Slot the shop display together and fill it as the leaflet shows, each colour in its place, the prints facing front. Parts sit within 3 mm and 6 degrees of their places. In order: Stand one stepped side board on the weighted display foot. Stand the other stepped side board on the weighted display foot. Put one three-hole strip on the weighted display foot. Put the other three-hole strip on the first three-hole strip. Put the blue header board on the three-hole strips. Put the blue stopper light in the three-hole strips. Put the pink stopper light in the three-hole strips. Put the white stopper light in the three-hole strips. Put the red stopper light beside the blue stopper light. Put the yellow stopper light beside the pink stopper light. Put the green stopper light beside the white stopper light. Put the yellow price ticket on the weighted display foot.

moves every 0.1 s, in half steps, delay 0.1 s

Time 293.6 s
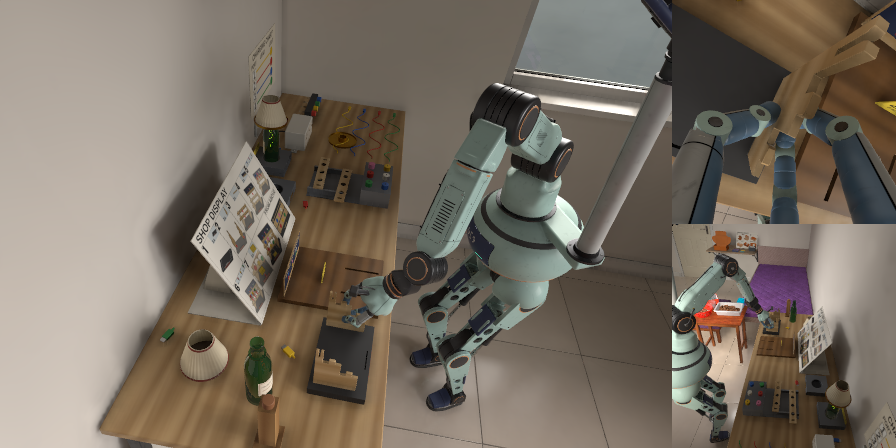C542 R523723424441580508516502599000t500489646i504504645m494505645e590601455

Rt500520488i478486481m521487483
Rt500508496i491494494m509494494
Rt500499500i501500500m499500500
Rt500497500i502501500m497501500
Rt500496500i504502500m496502500
Rt500492500i509505500m493504501
Rt500492500i510505500m492504501
Rt500497500i508503500
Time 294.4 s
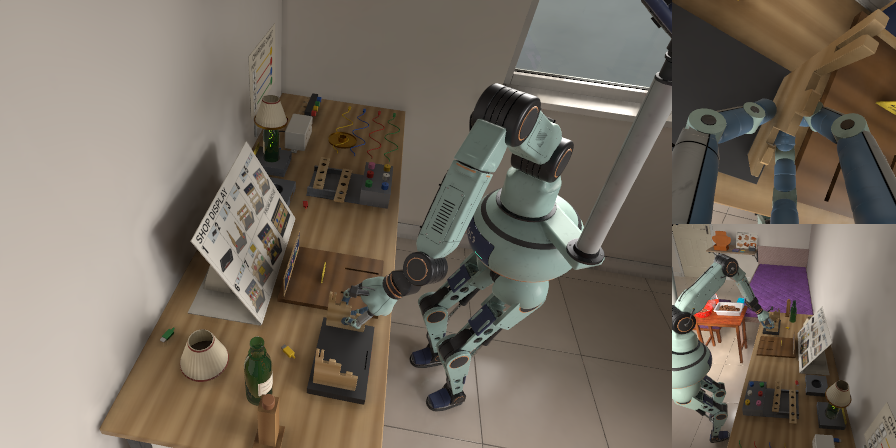C542 R523724424441580508516502599011t500483646i509507646m490507645e590601455

Ri505501501m496501501
Rt500502500
hold
hold
R503490499
R507476499
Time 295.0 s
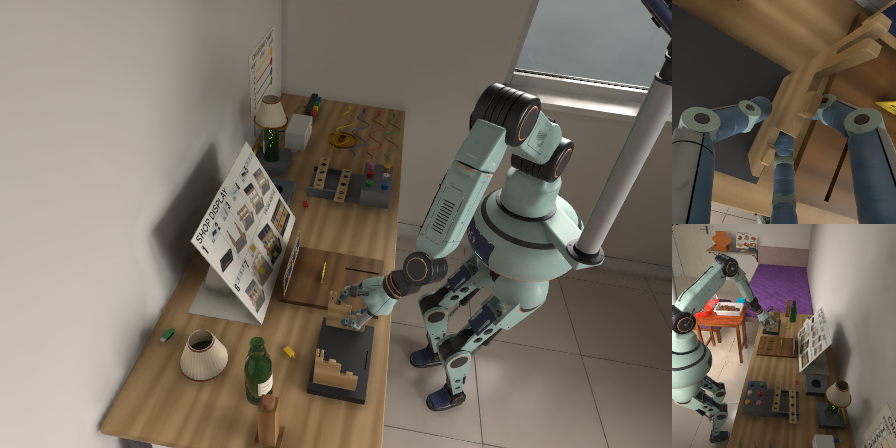C542 R523724424441580508516502599024t500480646i517510647m483510647e590601455

R514458498
R519442498
R528430498502498501500
R533428505504494500500i499499500m501500500
R524448537511488501500t500504499i494497498m505497498
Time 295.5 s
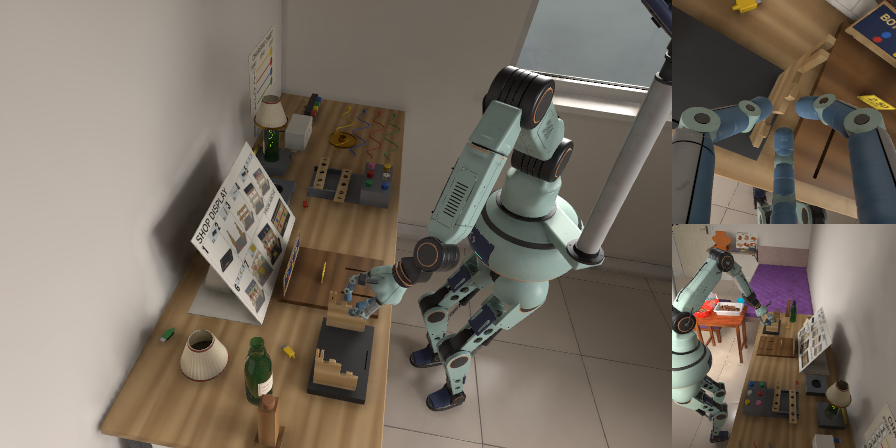C542 R527711423441580508515501599024t500480646i518510647m483510647e596591459

R509476569517484502500t500501500i499500500m501500500
R498492590522484500500t500504499i495497498m505497498
R493502597522486500500t500500501i501501501m499501501
R491504600522484500500
R492504603523484498500i502501501
